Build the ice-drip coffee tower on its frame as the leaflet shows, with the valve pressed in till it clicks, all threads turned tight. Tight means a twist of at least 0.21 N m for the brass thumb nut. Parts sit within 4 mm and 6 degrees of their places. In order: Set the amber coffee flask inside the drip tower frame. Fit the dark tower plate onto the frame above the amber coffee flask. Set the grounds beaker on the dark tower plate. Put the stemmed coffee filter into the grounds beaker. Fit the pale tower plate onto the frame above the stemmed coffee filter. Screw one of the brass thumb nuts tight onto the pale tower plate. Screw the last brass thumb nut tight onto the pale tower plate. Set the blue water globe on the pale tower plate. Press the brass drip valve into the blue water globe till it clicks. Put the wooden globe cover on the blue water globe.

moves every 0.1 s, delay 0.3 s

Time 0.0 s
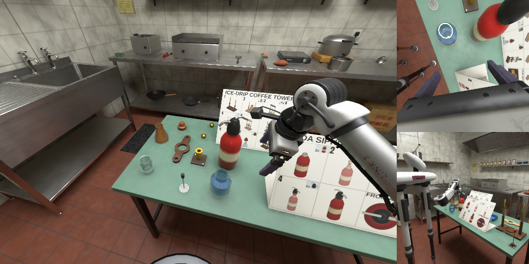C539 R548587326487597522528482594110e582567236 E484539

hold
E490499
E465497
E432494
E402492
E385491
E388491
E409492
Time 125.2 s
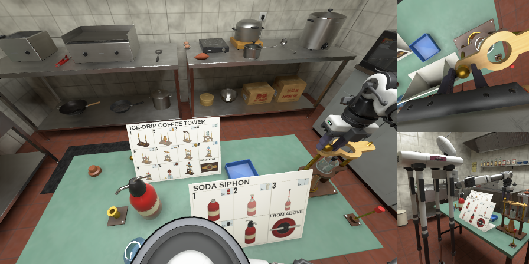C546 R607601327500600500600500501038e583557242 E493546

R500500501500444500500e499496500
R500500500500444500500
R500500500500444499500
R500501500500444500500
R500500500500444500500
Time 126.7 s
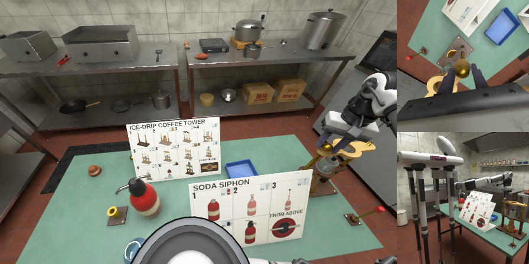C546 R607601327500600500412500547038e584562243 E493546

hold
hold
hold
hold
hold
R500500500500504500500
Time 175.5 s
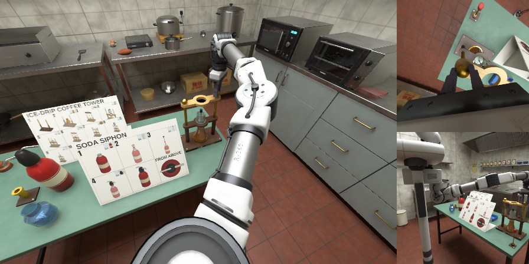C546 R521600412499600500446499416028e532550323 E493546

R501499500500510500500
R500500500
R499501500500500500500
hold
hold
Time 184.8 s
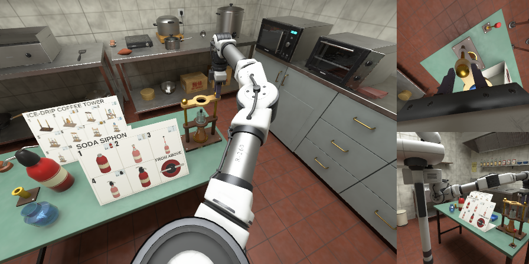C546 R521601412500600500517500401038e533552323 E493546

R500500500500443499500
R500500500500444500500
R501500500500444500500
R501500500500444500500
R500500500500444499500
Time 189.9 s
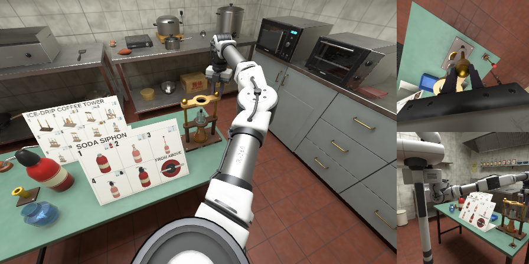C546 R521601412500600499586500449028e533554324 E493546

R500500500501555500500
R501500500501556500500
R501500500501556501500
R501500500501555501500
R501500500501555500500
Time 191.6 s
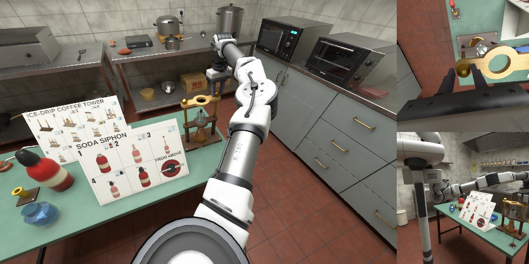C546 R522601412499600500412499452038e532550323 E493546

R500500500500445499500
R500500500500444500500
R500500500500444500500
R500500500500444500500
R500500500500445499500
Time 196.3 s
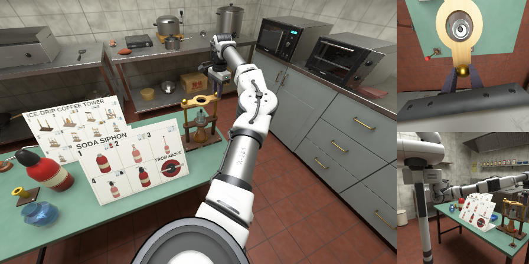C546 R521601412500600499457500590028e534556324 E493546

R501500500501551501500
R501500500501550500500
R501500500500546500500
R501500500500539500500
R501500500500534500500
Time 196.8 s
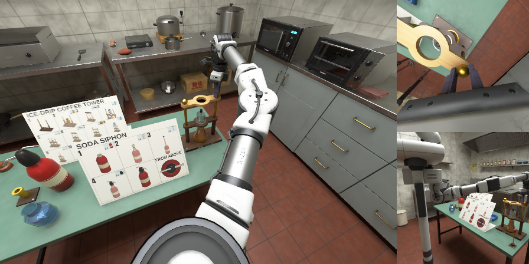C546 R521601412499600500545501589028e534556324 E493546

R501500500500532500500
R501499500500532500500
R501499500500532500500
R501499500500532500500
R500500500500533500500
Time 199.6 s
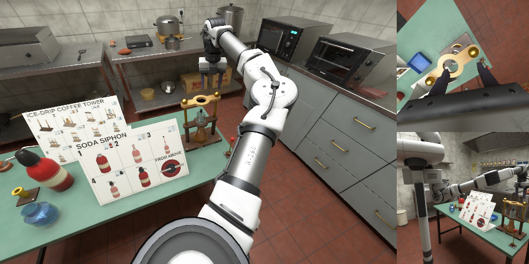C546 R511587405499600506600501501072e539545318 E493546

R452490468506488502500
R453491468506487502500e505505498
R452492468506487502500e501509503
R452493468506488503500e499507504
R452494468506488503500e496501504
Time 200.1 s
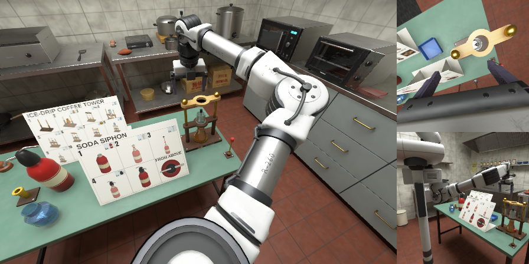C546 R486582388495598517597501523110e547542311 E493546

R452496467506488503500
R451498467506488503500
R451499467506488504500
R451499467505488504500
R452499466505488504500
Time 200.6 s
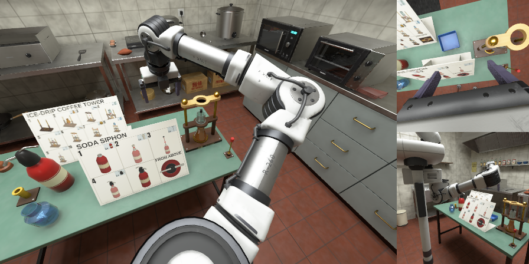C546 R461578371486595527590501544110e545544313 E493546

R452499466505488505500
R452499467505488505500
R451499466505487505500
R451500466505487505500e472510517
R451504466504488506500e469520521
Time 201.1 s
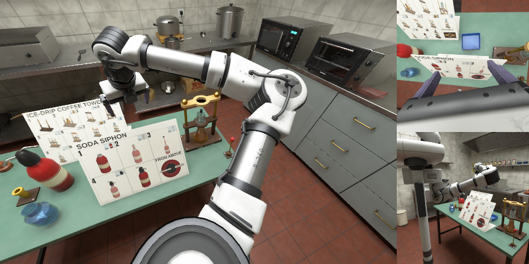C546 R436578354473591533578501562110e537542318 E493546

R452509466504488506500e468518519
R454516467504487506500
R457523468504487507500
R460530471503487507500
R463536474502487507500
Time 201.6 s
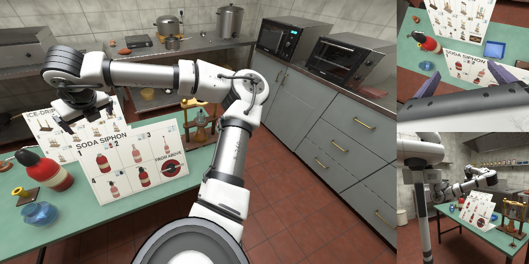C546 R410579336458585533562501578110e522546326 E493546

R465540475502487507500
R466541475502488507500
R467542475502488507500
R468542476502488507500
R468543476502488507500
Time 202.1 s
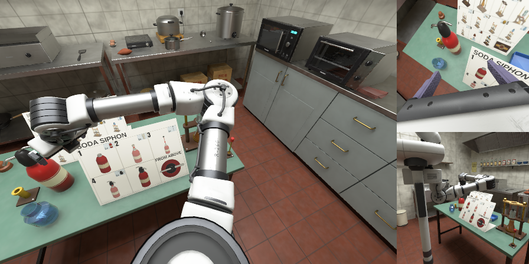C546 R389595322441577525542503591110e509556332 E493546

R468542476502488507500
R468542476502488507500
R469542477502488507500
R470541477502489507500e476537495
R471539478502490506500e478534494
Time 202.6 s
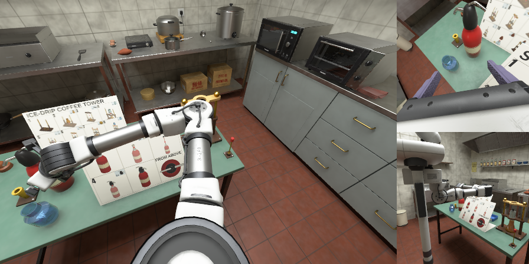C546 R371616308428568514521503598110e496574336 E493546

R476533482502491505500e482527494
R482526487501493504500
R488517492501495503500
R493510495501497502500
R497504498
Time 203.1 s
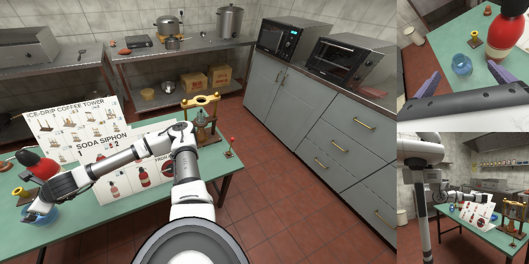C546 R355636297420559501502501600110e484592333 E493546

hold
hold
R495509501
R490519501
R486529500e488517493
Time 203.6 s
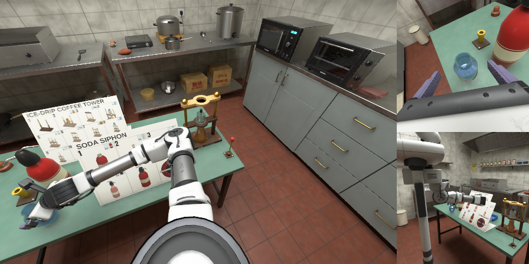C546 R352641294418557497497500600110e481597332 E493546

R483533501e485519491
R483531500e484519490
R484526500e486516491
R485520500500501500500e486511492
R485516500e486509492
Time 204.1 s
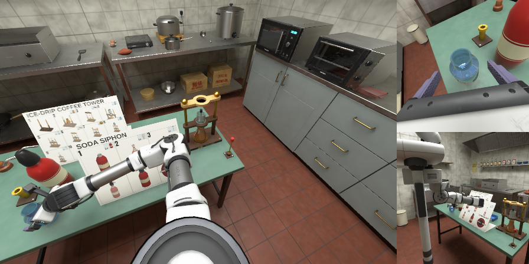C546 R346652294418557497497500600110e476603329 E493546

R487512500
R490509500
R494505500
R498501500
hold
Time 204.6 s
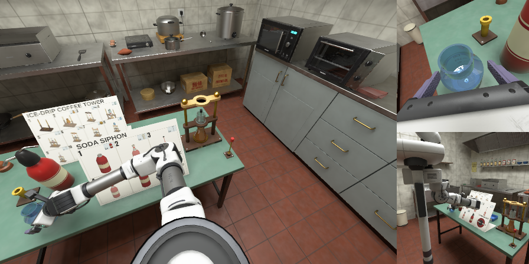C546 R338663294418557498497500600110e469610325 E493546

hold
R500500500500500500460
R500500500500500500460
R500500500500500500460
R500500500500500500460
R500500500500500500460
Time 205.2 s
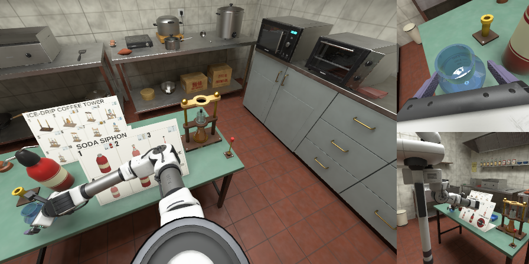C546 R337664294418557498498500600110e468610324 E493546

R500500500500500500490
R500499500500500500490
R500490500500500500490
R500478500
R500463501500503500500e500480508
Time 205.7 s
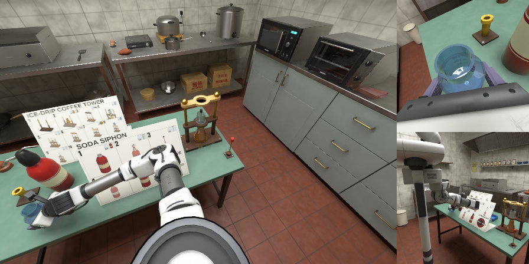C546 R337664294418557498498500600080e468610324 E493546

R500452501500505500500e498476508
R500445502500506500500e498474508
R500442502500507500500e495473506
R499441502500508500500e494472505
R499440501500508500500e493471504
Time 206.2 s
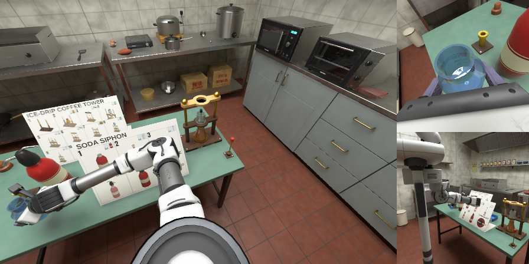C546 R337647295418557502502500600080e467603327 E493546

R500441502500508500500e493470503
R501441503500508501500e493467502
R505442507500509501500e497467502
R510444512500509500500e502467503
R517450519500510500500
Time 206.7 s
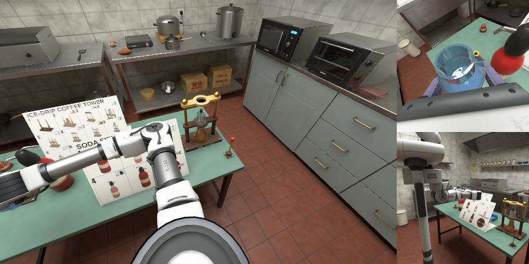C546 R337616296419557513516500599080e464588329 E493546

R524458526500510500500
R531467534500510500500
R537478540500510500500
R540489543500509500500
R541495543500508500500
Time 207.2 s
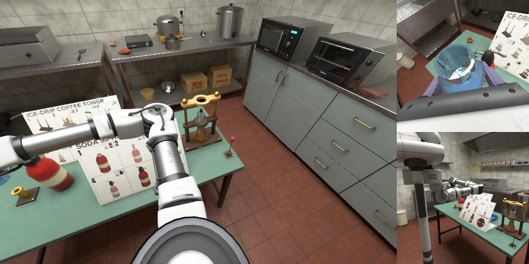C546 R346590305422557527533500594080e468572331 E493546

R542499543500508500500
R542500544500508500500
R542501544500508500500e545502500
R542501543500508500500
R543500542500508499500
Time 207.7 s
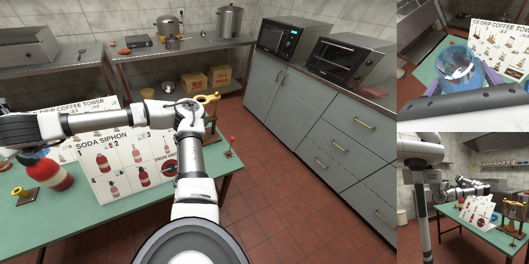C546 R367586327427557539547500588080e490571335 E493546

R545500540500508499500
R547500537500508500500
R549500534500509500500
R551499531500509500500
R553499527500508500500
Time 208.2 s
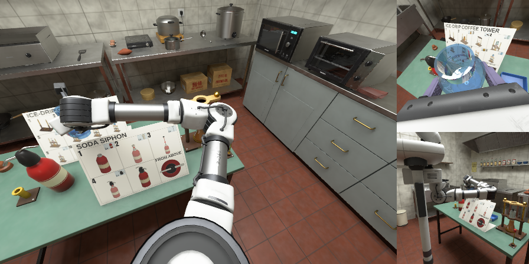C546 R390587349434557549559500580080e513574334 E493546

R556500522500508500500e547503479
R557500518500508500500
R558500515500508500500
R559500512499508500500
R559500510499508500500
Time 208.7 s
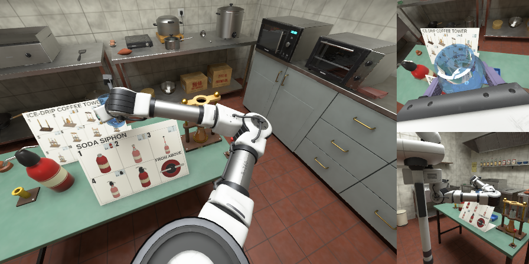C546 R419586363442557558571500570080e537577325 E493546

R559500510500508499500
R559500509500508499500
R560499509500508500500
R559500509500508500500
R559500510500508500500
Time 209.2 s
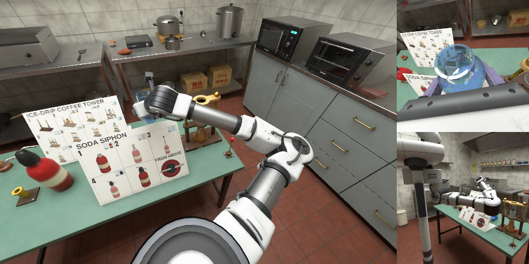C546 R450587369451557566580500560080e559581309 E493546

R559500509500508500500e523505461
R560499509500508500500
R557499508500508500500
R553500508500507500500
R544500507500506499500
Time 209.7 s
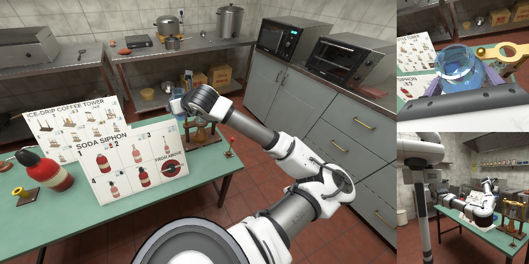C546 R481587373461557572588501548080e574586288 E493546

R534500505500505499500
R522500503500503500500
R514500502500502500500
R507499501
hold
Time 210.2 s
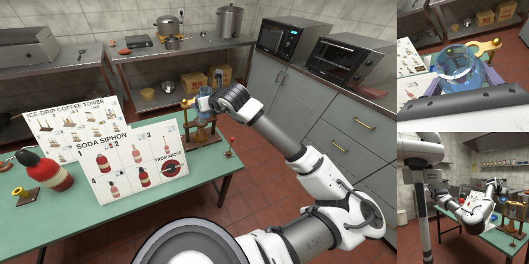C546 R504587376469557576593500538080e580589274 E493546

hold
hold
R497500509
R495500518
R494500526
R494500530
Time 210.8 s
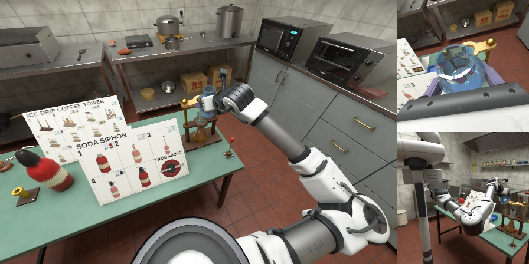C546 R507587377470557576593500537080e580589272 E493546

R493499533
R493499533
R492499533500500499500
R493499532
R494499530
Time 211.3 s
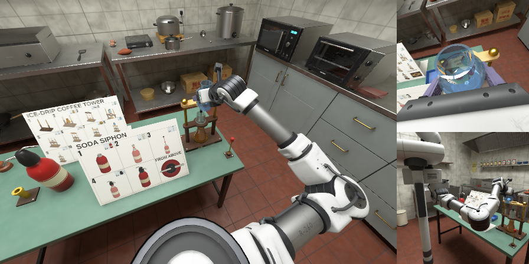C546 R504587390470558576593500537080e576587283 E493546

R495500526
R496502518
R497504511
hold
hold
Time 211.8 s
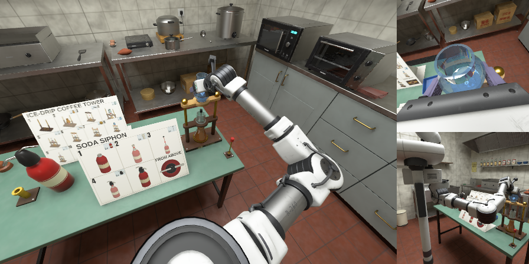C546 R500587406470558576593500537080e569584296 E493546

hold
hold
hold
R501504500
R502508499
R502511499
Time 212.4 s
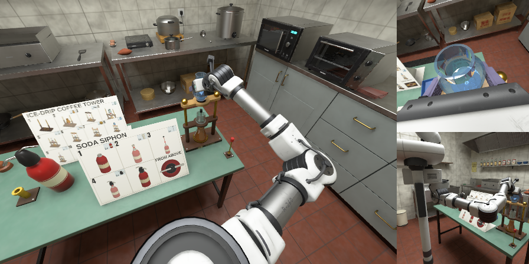C546 R500588409470558576593500537080e568584298 E493546

R501512500
R500513500
R500511500
R500506499
hold
